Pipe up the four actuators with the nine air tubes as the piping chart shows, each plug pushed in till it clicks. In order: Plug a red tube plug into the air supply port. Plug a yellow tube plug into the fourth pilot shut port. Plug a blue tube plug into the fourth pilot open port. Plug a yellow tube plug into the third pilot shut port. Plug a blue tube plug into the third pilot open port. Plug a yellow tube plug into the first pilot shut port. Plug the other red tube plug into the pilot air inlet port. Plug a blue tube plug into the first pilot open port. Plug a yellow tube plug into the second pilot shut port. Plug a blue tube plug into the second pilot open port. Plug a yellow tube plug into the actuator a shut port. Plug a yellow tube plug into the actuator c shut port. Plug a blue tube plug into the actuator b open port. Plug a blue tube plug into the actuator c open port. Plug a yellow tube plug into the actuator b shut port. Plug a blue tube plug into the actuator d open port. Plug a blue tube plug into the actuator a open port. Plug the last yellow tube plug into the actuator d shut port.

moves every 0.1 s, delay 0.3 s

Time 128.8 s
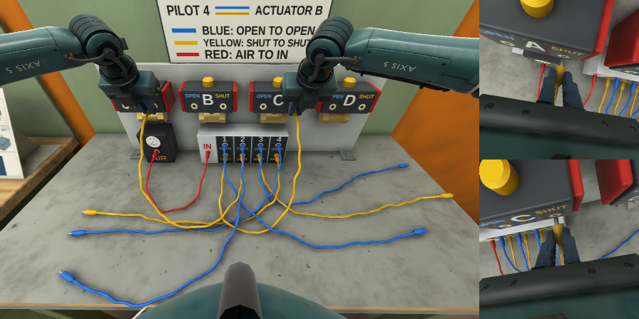C542 R540567373500587550600500500013e599522299 L439565374500587550600500501013e393523288 E500542

hold
R500501507 L500499507
R500501512 L500499512
R500501513 L500499514
R500501514 L499499514
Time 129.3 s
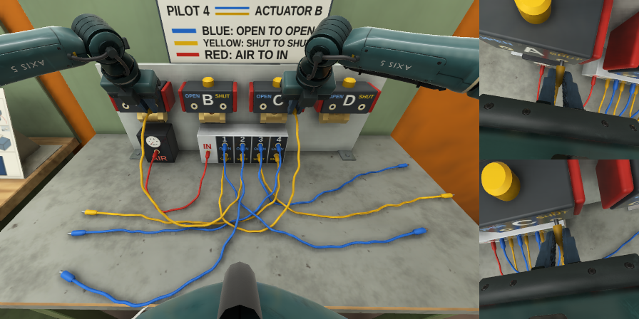C542 R540566375499587550600500501013e598522300 L440565375500587550600500500013e393523289 E500542

L499499514
L499500510
R500501504 L499500504
R500501499 L499500499
R500501498 L500499498
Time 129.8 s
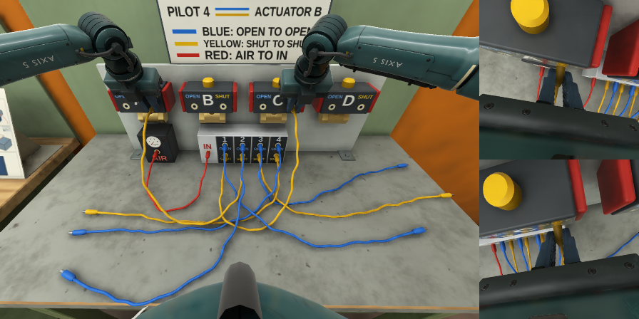C542 R540566378500587549600500500013e595523303 L439566379500588548600500501013e396524293 E500542

hold
L500499499
hold
R500500499499500500511 L500499499500500500510
hold
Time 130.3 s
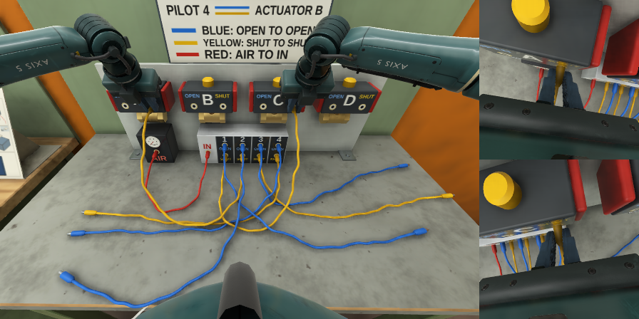C542 R540566377500586551600500500013e597522300 L440566377500586550600500501013e394524290 E500542

R500500499 L499499499
R500495498 L499496498
R501491495 L499492494
R506489487500503500500 L497489486500496500500e494492492
R513491479500507500500 L493490478500492500500e490490487
R525499472500512500500 L487497471500485500500e487495485
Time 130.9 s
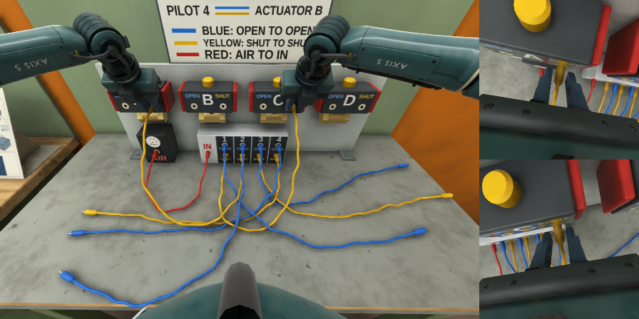C542 R540566376500587550600500500024e597522300 L439565377500586550600500501023e394523290 E500542

R536509468500518500500 L481507467500478500500e486500485
R546521465500524500500 L476518465500472500500
R553529464500527500500 L472526465500468500500
R556533464499529500500e529511474 L470532464500466500500
R556534463499529500500 L471533463500465500500
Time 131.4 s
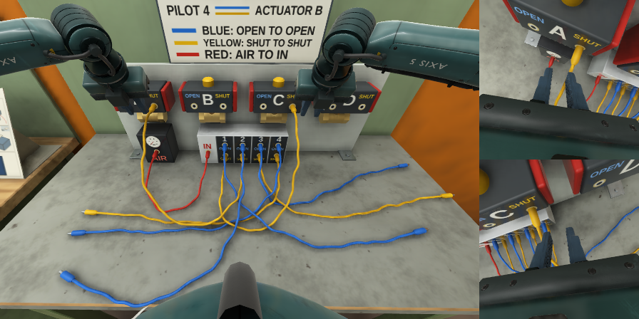C542 R550564364508587549599500483024e606521294 L434562364489586549598500522023e388521283 E500542

R555534462499529499500 L471534462500465500500
R554534460499529499500 L472534460500465500500
R554533460500529500500 L472534459500465500500
R554533460500528500500 L473534458499465501500
R553534460500526500500 L474536458499467500500e491512488
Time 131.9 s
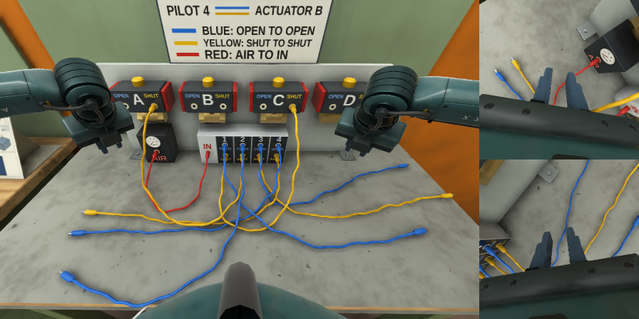C542 R579581345532587539577500436024e622528280 L419579345463587534567499574023e382526277 E500542

R550534461499524500500 L474537459500470500500
R544531466499519500500 L477534463500476500500
R537528472500513499500 L481531469500482500500
R526522480500507499500 L486524478500489500500
R516514488500503500500 L491517486500495500500
